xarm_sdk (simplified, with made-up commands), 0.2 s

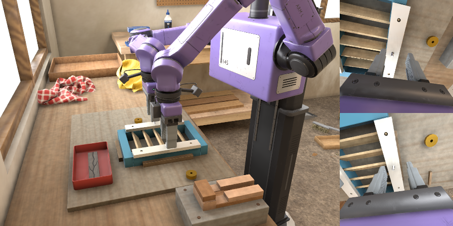R 446 -29 888, 0 0 -100, -21 -98 0, 46. L 477 142 888, 0 0 -100, 21 98 0, 46. Base. Camera 813 788 1309, -42 -80 -42, -88 47 -1
right.set_servo_cartesian([445.7, -29.1, 887.9, -179.9, -0.1, -12.1])
right.set_gripper_position(419)
left.set_servo_cartesian([477.5, 142.2, 888.1, -180.0, 0.1, 168.1])
left.set_gripper_position(419)
base.move(0.0, 0.0, 0.0)

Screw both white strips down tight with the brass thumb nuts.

right.set_servo_cartesian([453.2, -80.2, 898.3, -179.9, 0.0, -12.1])
left.set_servo_cartesian([471.2, 194.1, 897.5, -180.0, 0.0, 167.6])
